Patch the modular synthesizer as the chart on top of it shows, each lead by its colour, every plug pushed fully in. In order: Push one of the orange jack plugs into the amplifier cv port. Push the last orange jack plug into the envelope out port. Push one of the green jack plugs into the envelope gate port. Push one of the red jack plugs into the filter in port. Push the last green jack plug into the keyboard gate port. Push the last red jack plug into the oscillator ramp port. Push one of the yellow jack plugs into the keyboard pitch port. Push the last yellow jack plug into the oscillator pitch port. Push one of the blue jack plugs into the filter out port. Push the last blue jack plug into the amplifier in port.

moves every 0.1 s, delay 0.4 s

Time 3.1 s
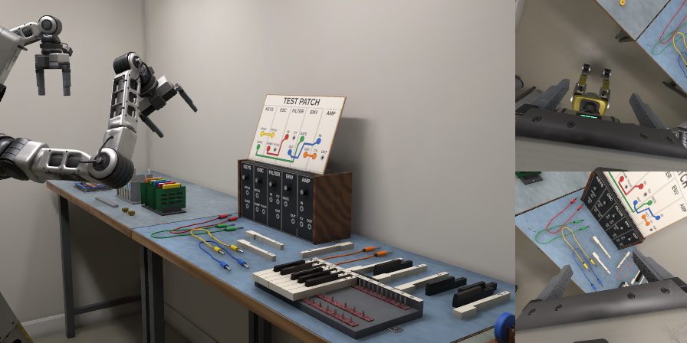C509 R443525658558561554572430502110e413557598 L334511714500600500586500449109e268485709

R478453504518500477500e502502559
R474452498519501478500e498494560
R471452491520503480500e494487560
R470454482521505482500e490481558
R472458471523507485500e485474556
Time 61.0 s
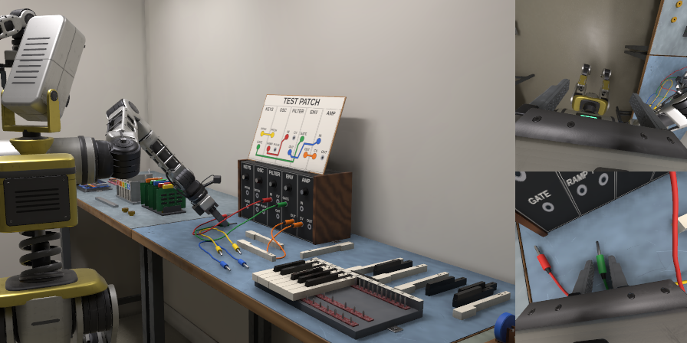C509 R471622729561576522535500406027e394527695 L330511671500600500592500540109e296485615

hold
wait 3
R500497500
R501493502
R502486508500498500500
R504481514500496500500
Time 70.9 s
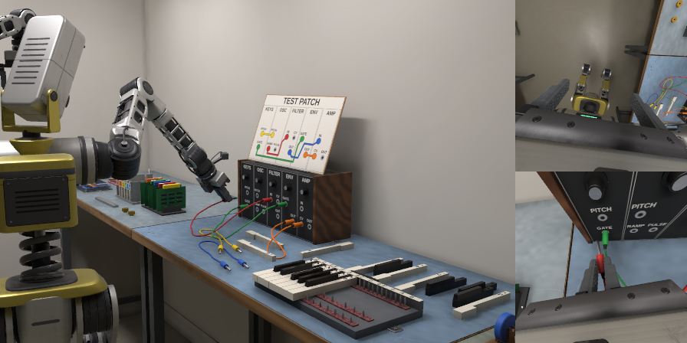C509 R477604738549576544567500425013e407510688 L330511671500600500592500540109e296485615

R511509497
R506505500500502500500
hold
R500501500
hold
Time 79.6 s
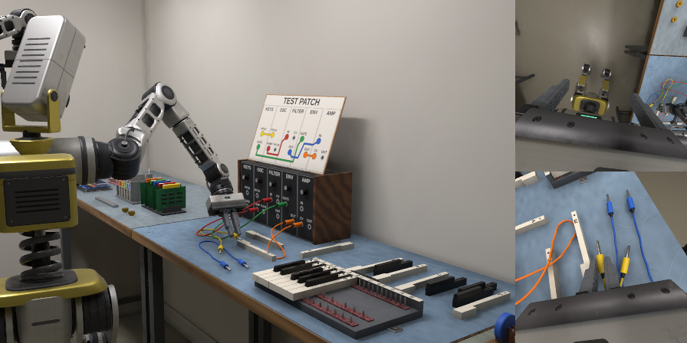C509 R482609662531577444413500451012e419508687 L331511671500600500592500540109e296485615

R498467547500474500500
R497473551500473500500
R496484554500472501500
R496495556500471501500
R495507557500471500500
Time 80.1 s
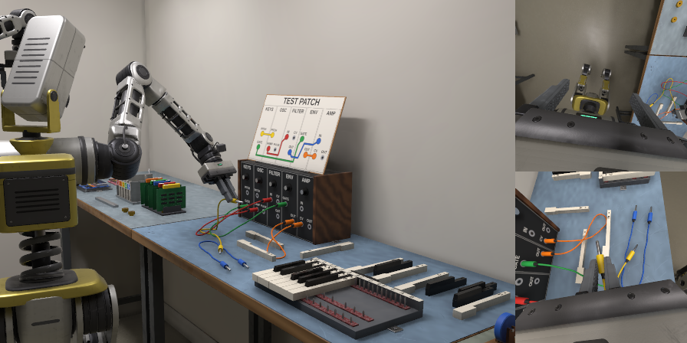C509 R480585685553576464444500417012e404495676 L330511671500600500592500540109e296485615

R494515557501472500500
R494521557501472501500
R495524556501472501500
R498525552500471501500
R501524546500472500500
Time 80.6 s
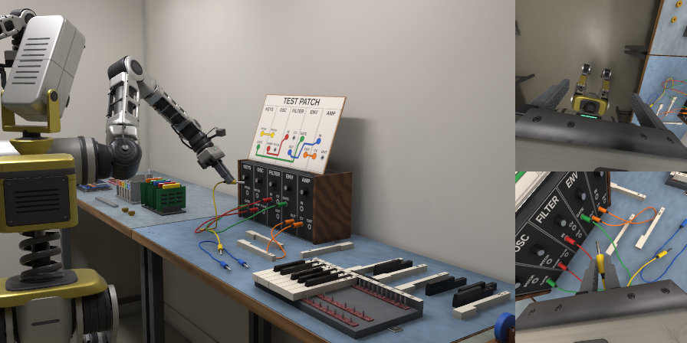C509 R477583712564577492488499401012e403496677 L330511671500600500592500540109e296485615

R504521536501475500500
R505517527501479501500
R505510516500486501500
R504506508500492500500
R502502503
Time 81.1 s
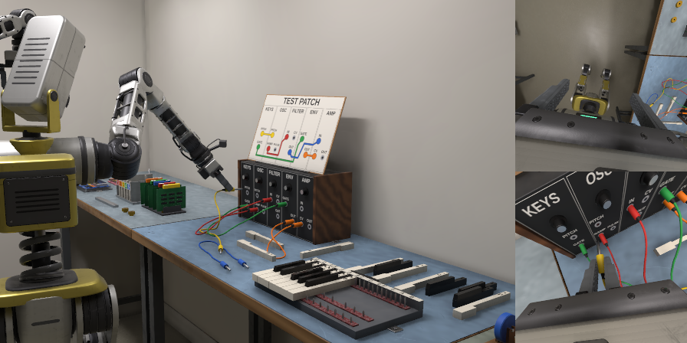C509 R475595739559577524539499408012e411504685 L330511671500600500592500540109e296485615

R501501500500499500500
hold
hold
hold
hold
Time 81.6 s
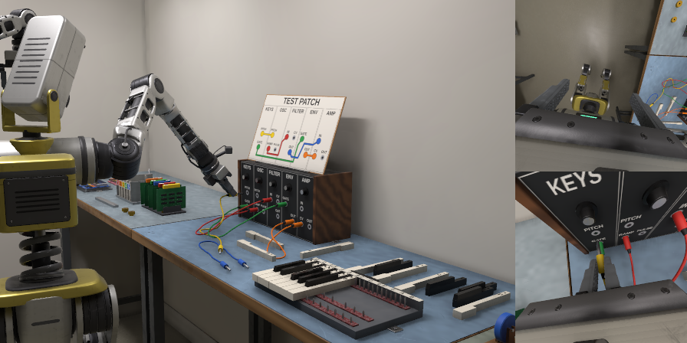C509 R477599746553577535556500417012e416506686 L330511671500600500592500540109e296485615

hold
R501500501
R503499502
R506499504501500500500
R507499505
R509500506
R510500507
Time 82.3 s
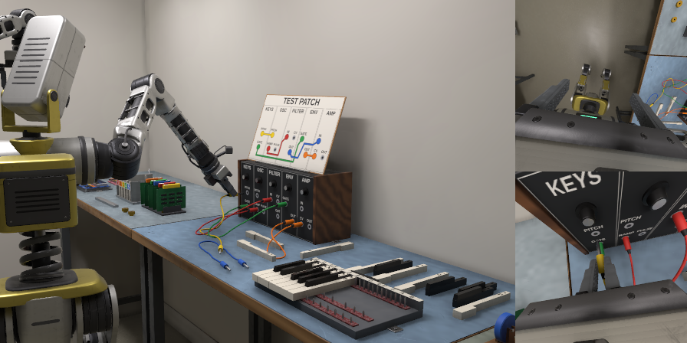C509 R478599746553578535556499417012e417506686 L330511671500600500592500540109e296485615

R512500508
R513500509
R513500509501499499500
R513500510
R513500510
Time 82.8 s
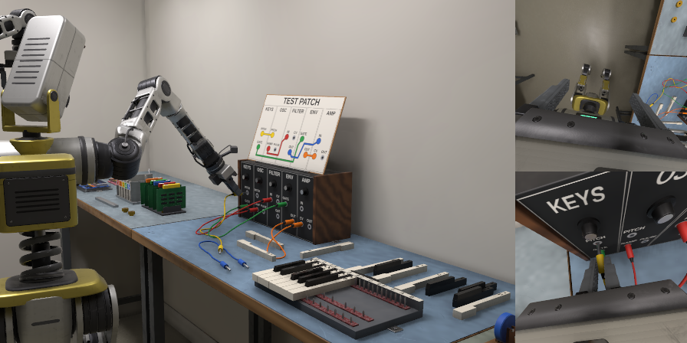C509 R483599749552577536556500417012e423508686 L330511671500600500592500540109e296485615

R511500509
hold
R507500506
hold
hold
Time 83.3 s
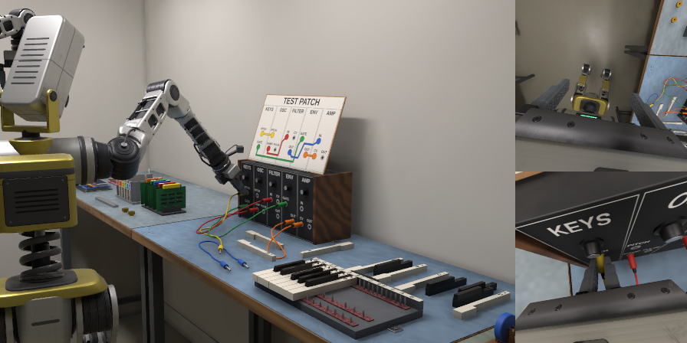C509 R487599752552578535556500417012e428510686 L330511671500600500592500540109e296485615

R505500505
R503500503501500499500
R502500501
R500500500501500500500
R500500500500500500500
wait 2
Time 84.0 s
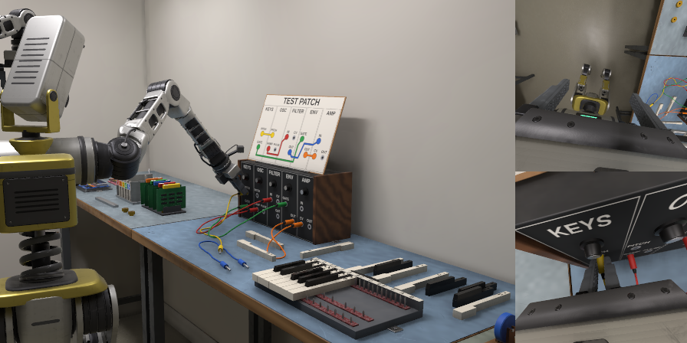C509 R487599752552578535556500417012e428510686 L330511671500600500592500540109e296485615

R500500500500500500515
hold
hold
hold
R500499500
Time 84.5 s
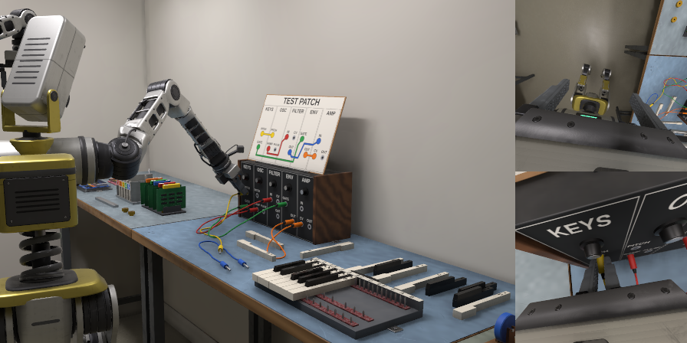C509 R487599752552578535556500417027e428510686 L330511671500600500592500540109e296485615

R498497498
R495494496500501500500
R491490490500503500500
R489487481500506500500
R486487469500512500500
R486488458500518500500
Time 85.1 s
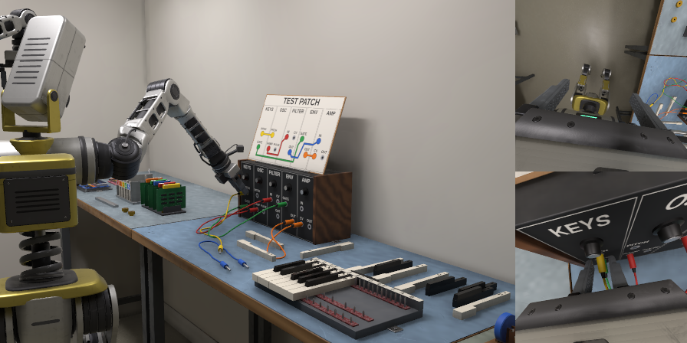C509 R485597751552578535555500417027e427509685 L330511671500600500592500540109e296485615

R487493449500525499500
R490498443500529499500
R492502439500532500500
R494505437499534500500
R495507437499534500500
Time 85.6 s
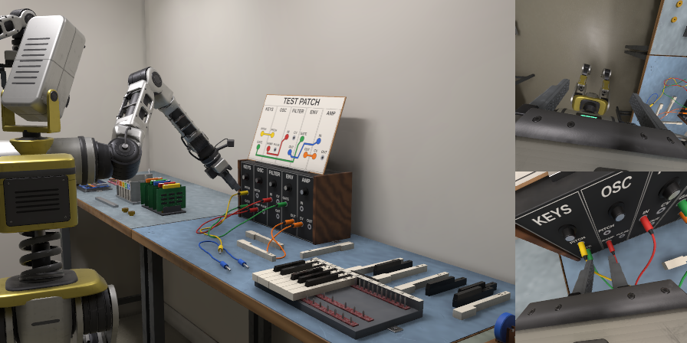C509 R479592733560577521532501405027e411501681 L330511671500600500592500540109e296485615

R495509438499534500500e496502501
R494510438499535500500e502503503
R494511439500535500500e506504505
R494512442500535500500e511506506
R494514445499535500500e518507508
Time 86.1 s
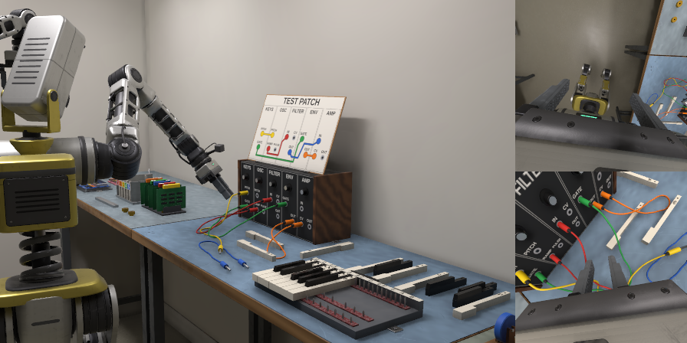C509 R476595696560577478465501406027e401500680 L330511671500600500592500540109e296485615

R494517451499534500500e524510509
R494519459499533500500e528512510
R495519469499530500500
R496517479500525500500
R498513487500517500500
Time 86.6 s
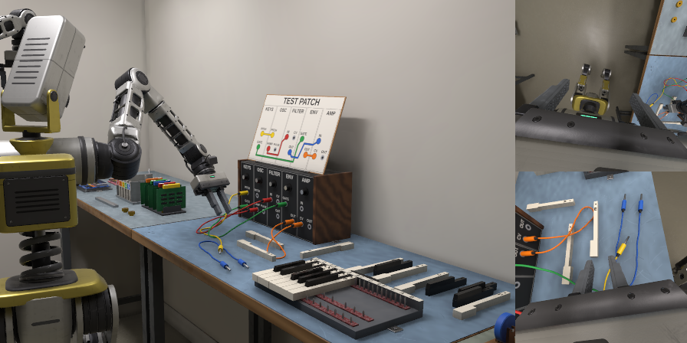C509 R473602667535577446416500446027e408504684 L330511671500600500592500540109e296485615

R499509494500510500500
R499505498500505500500
hold
hold
hold
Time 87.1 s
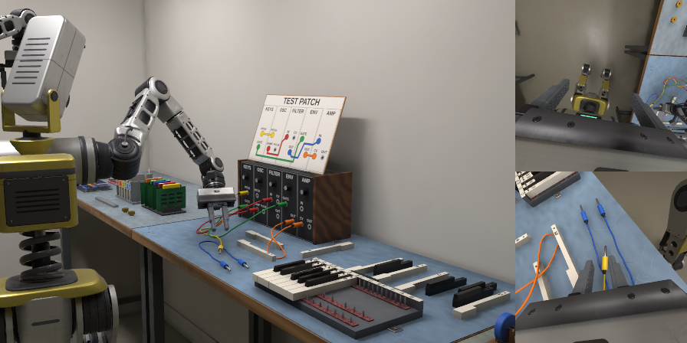C509 R472609658514576437402500478027e420510688 L331511671500600500592500540109e296485615

R500503496500499500497
R500507491500499500496
R500513483
R500517477501499501500
R500519477
R500519482
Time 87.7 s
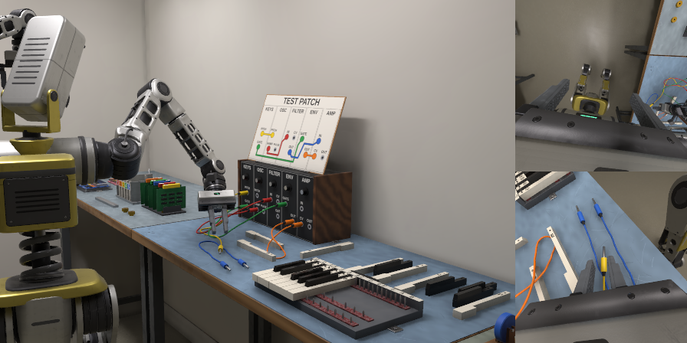C509 R472611656514576437402500479023e421511688 L330511671500600500592500540109e296485615

R501516492
R501511503
R501505511
R501502515
R502501519
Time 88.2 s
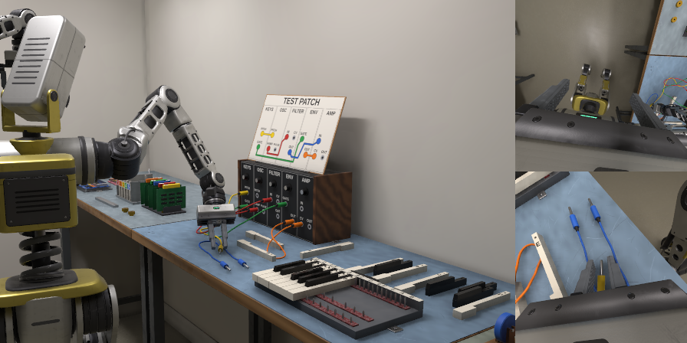C509 R472621647514577438403500478023e427517690 L331511671500600500592500540109e296485615

R501501517
R499500512
R500500508
R500500504
hold
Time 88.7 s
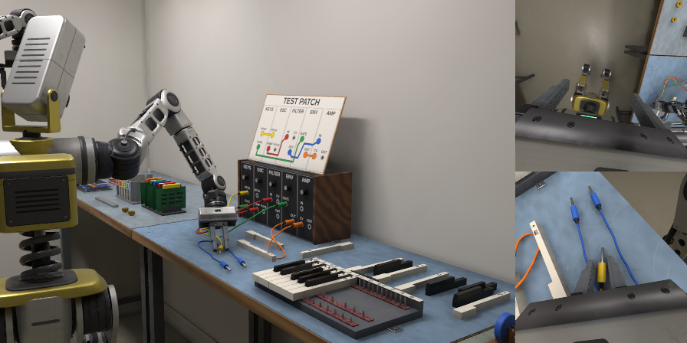C509 R472622655514577438403500478023e426519691 L330511671500600500592500540109e296485615

hold
R500500500500500500477
hold
hold
hold
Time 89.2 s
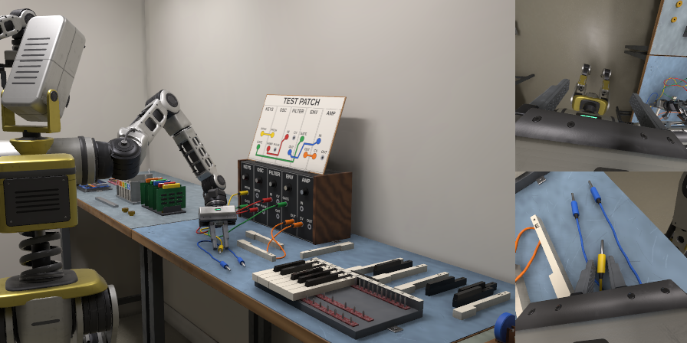C509 R472622656514577438402500478022e426519692 L330511671500600500592500540109e296485615

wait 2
R500496500
R501492501500499500500
R501483504500496500500
R501475508500493500500
R502466516500488500500
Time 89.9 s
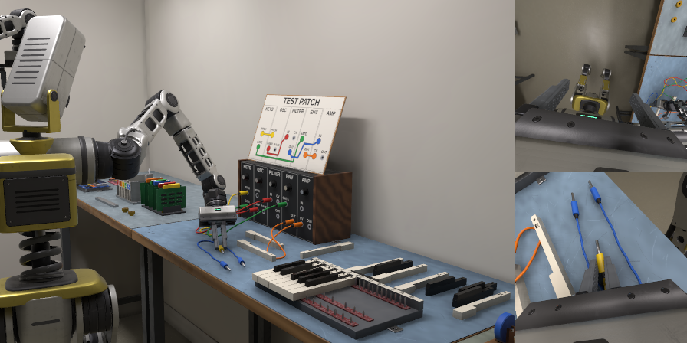C509 R472622656514577438402500478013e426519691 L330511671500600500592500540109e296485615

R505460524499482500500
R506458531499476500500
R507459537500472500500
R509462542500470499500
R510467546500468499500
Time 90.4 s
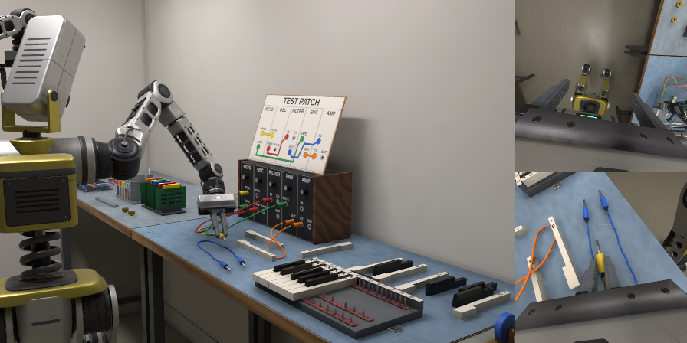C509 R474607663525577441408500460013e416508687 L330511671500600500592500540109e296485615

R509476550500467500500
R508485552500466500500
R508496553500465500500
R507505554500465500500
R507512554500466500500
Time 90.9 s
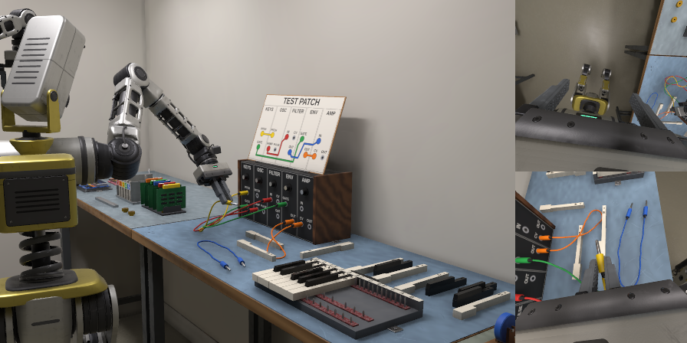C509 R477589683551577461439500420013e403497678 L330511671500600500592500540109e296485615

R507516553500466501500
R509518548501466501500
R510518541501467500500
R509516532501471500500
R509513523500477500500
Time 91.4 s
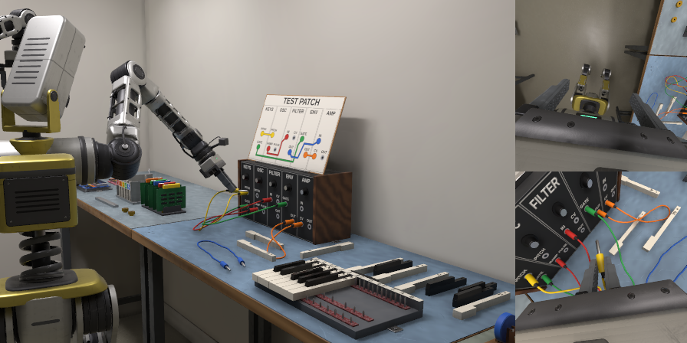C509 R481590713564577499499499400013e406499680 L330511671500600500592500540109e296485615

R508509513500484500500
R505505507500490500500
R502502503
hold
hold
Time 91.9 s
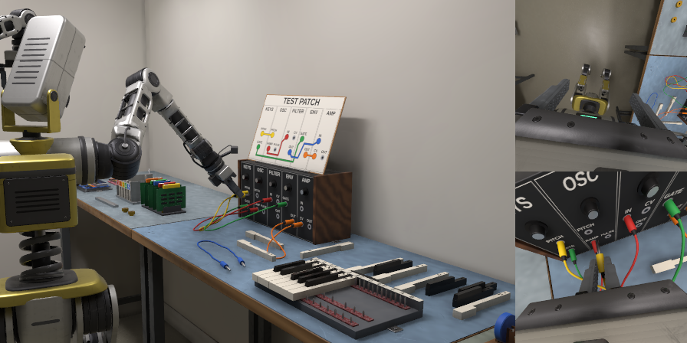C509 R486598731555577532552499414013e416503683 L331511671500600500592500540109e296485615

R502501500500500501500
R503500501
R506500503501499501500
R508500505
R510501506
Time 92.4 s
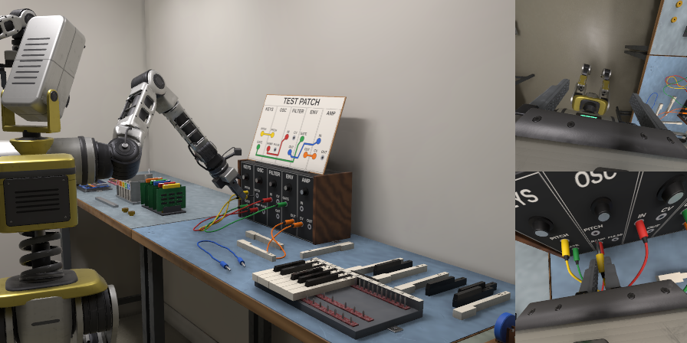C509 R487599732553577535555500416013e418504683 L330511671500600500592500540109e296485615

R510500506
R511500508
R513500509
R513500510501500500500
R514500511502499499500
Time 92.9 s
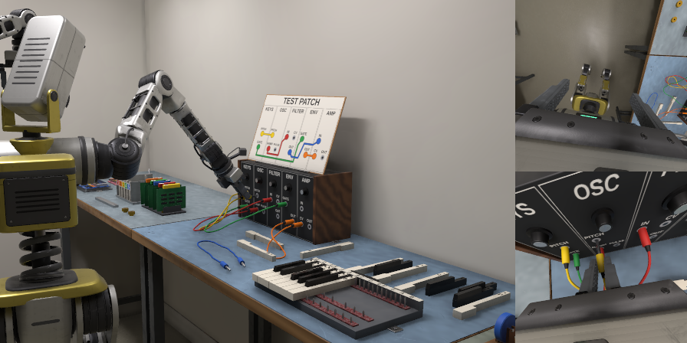C509 R491599735552577536556501417013e424504682 L330511671500600500592500540109e296485615

R514500511
R512500510
R509500507
hold
hold
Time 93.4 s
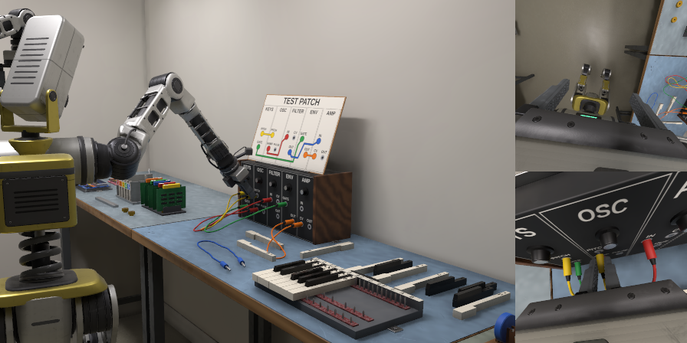C509 R495599738551578536556501417013e432506681 L330511671500600500592500540109e296485615

R505500504
R503500502501500499500
R502500500501500500500
R501500499500500500500
R500500499
hold
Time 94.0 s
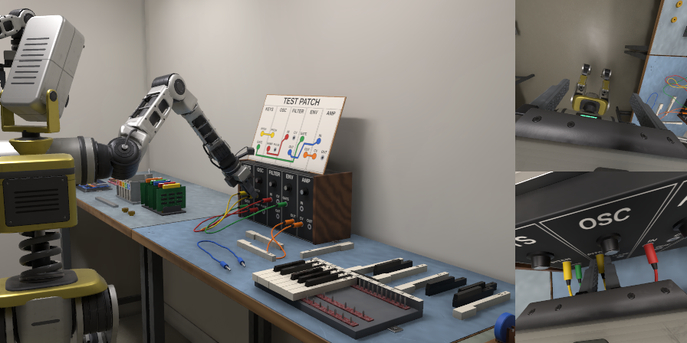C509 R496599738551578536556502417013e433506681 L330511671500600500592500540109e296485615

hold
R500500499500501500515
hold
hold
R500500500
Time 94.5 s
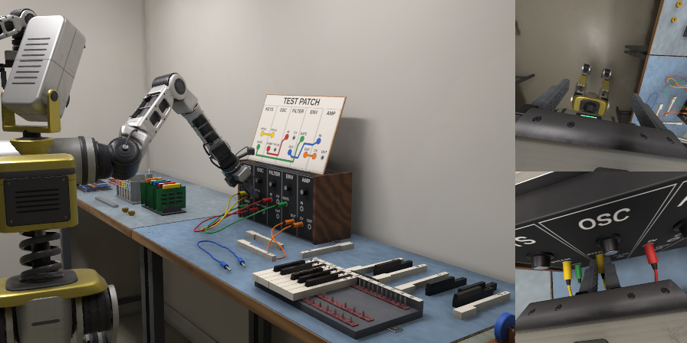C509 R496599738551578536556502417013e433505680 L330511672500600500592500540109e296485615

R499499499
R497496498
R494492494500501500500
R491489487500503500500
R489487477499507500500
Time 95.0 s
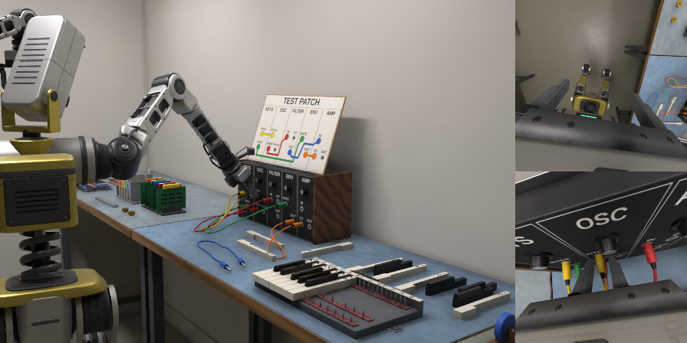C509 R495599738551578536556502417028e433505681 L331511671500600500592500540109e296485615

R487487466499512500500
R489490456500516500500
R491495448500521499500
R494499442499525499500
R496502440499526500500
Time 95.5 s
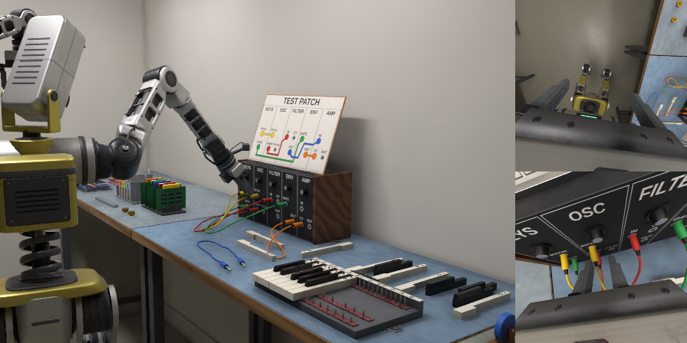C509 R490593726555578528544501410028e423499678 L330511671500600500592500540109e296485615

R499505438500527500500
R500506438500528500500
R499507439499528500500
R499508440499528500500
R499509439499529499500
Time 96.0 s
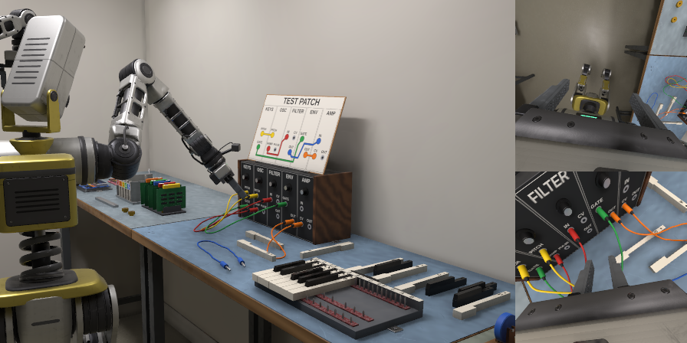C509 R488593694563578500499501400028e409497677 L330511671500600500592500540109e296485615

R499509439500529499500
R498509440500529500500
R497511441499529500500
R497514445499530500500
R498517451500530500500
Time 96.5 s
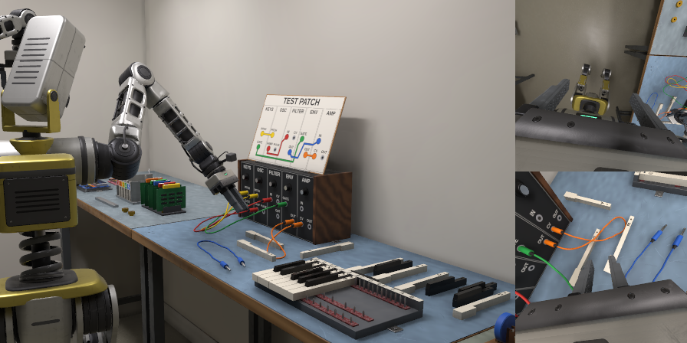C509 R488597664557577471453501412028e411499680 L330511671500600500592500540109e296485615

R499518460500527500500
R498517470499523500500
R499514481499518500500
R500510490500512500500
R500506496500506500500
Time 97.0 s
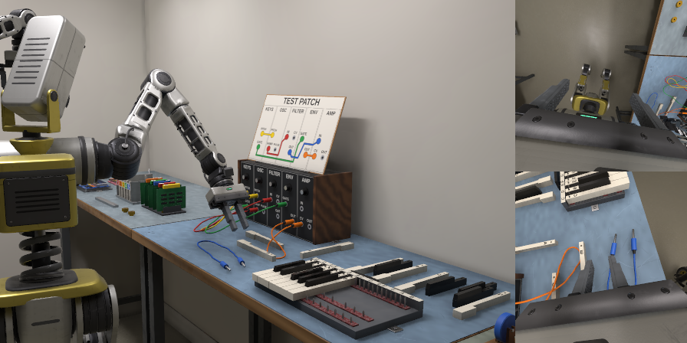C509 R487605636533577446414501449028e429505682 L331511671500600500592500540109e296485615

hold
hold
hold
R500500500500500500500
R500503499
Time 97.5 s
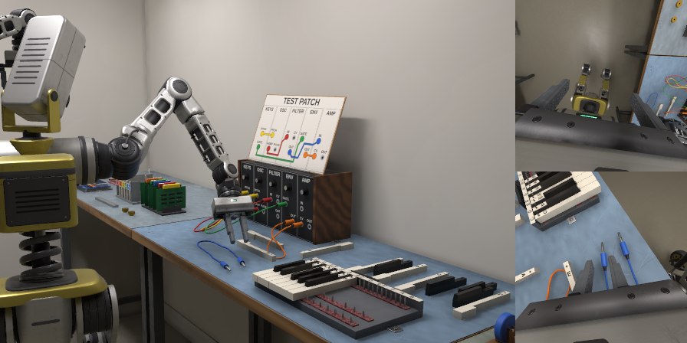C509 R487610631521577440406500467028e437509682 L330511671500600500592500540109e296485615

R501507497500502500500
R502513494500503500500
R502520491500504500500
R502523491500504500500
R502521494500503500500
R501515497
R500508499500501500500
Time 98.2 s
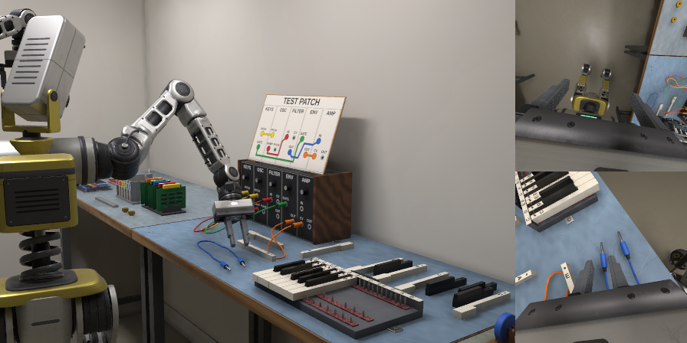C509 R488615628519577439404500471028e441514683 L330511671500600500592500540109e296485615

R499504500
hold
hold
R500500500500500500472
hold
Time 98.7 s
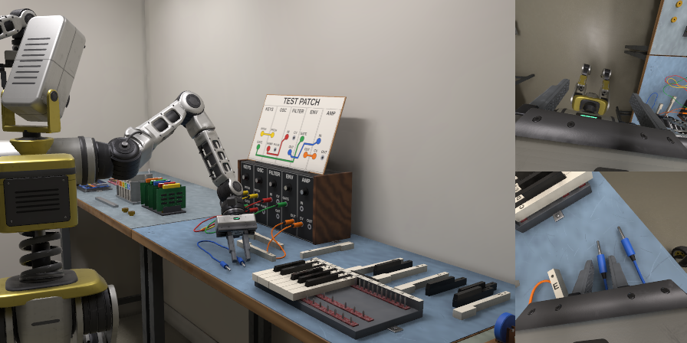C509 R488622626517577438403500474028e446520684 L330511671500600500592500540109e296485615

hold
hold
hold
hold
R500497500
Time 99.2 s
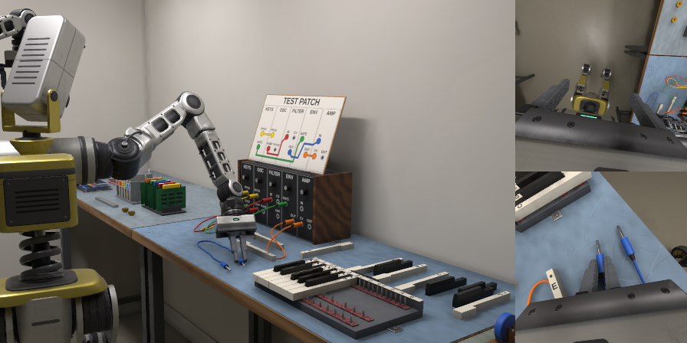C509 R488622627517577438403500474012e446520684 L330511671500600500592500540109e296485615

R500494501500499500500
R501487503500497500500
R502481507499494500500
R502473512498490499500
R503466518498485499500
R505460525498480499500
R506458531498476499500
R506458536497472498500
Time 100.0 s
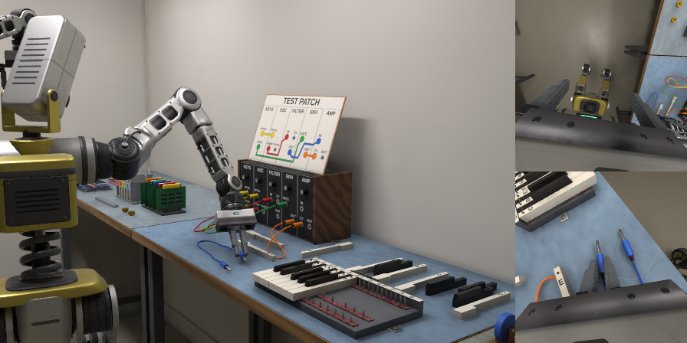C509 R489616629521576439405500468012e439514684 L331511671500600500592500540109e296485615

R506461540497469498500
R506467544497467498500
R506474546498467497500
R506483548499467497500
R505492550499466497500
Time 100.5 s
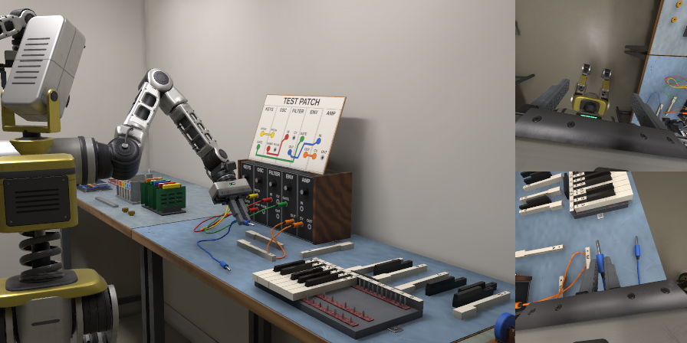C509 R491592647551572453432500427012e415500680 L330511671500600500592500540109e296485615

R505502551499465497500
R505510552500466497500
R505518551500468498500
R507525548500470500500e505537527
R509531543500473501500e518535524
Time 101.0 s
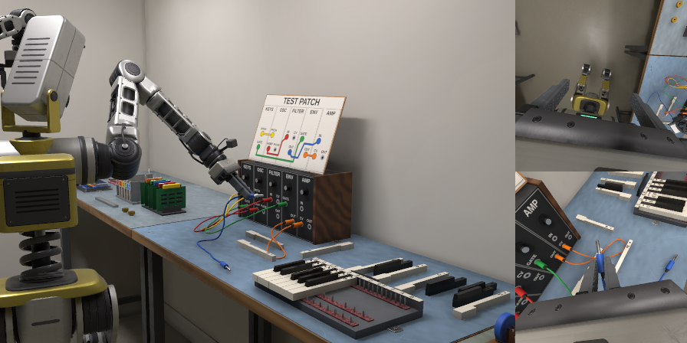C509 R494585673573568492489500401012e399500680 L330511671500600500592500540109e296485615

R511534537500476503500e526533521
R513534530499481504500e531526515
R513532523498487505500
R512526515498491506500
R510520510498494505500
